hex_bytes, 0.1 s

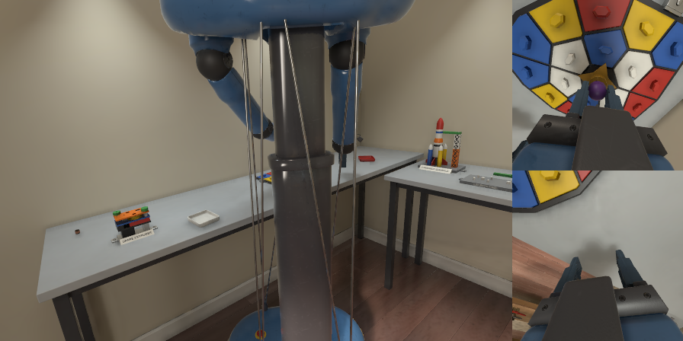R 438 379 1411, 0 100 0, 18 0 98, 66. L 170 379 1420, 0 100 -1, -70 0 72, 33. Base. Camera 445, -2 26 96, 100 8 0

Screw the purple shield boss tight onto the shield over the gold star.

7F98018018008008004C67FC80481A800800800FFF800800800
